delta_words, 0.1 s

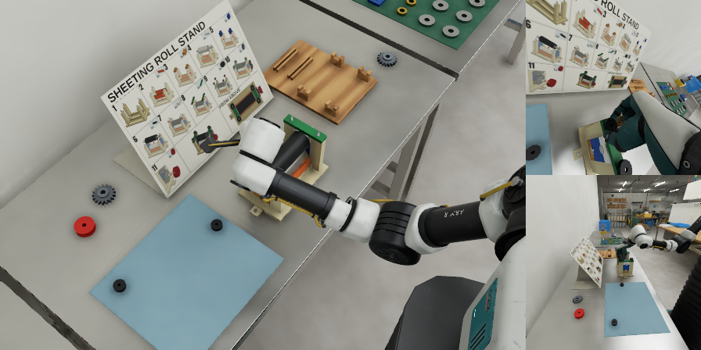R -31 1083 803, 0 100 0, -12 0 99, 11, tips 16 29 124, 16 66 125, 7 45 63, -10 43 56, -22 42 51. Base. Camera 1233, 0 82 57, 100 0 0

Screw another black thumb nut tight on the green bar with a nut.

R away 1 cw 15 close 11t501511497i501492498m500499501r500500500l501500500 B500500500
